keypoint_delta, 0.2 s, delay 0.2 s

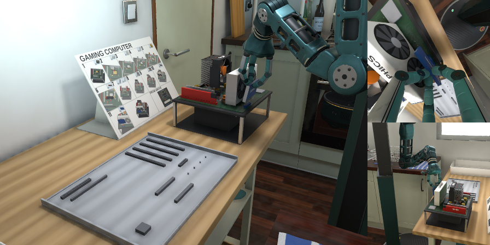R 210 301 982, -12 99 8, -6 7 -100, 2, tips 0 -6 149, 13 8 151, -6 3 150. Base. Camera 488, 0 41 91, 100 0 0

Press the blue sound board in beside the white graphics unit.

R501502500501498533497503468t500524482i462478466m531481468 B500500500
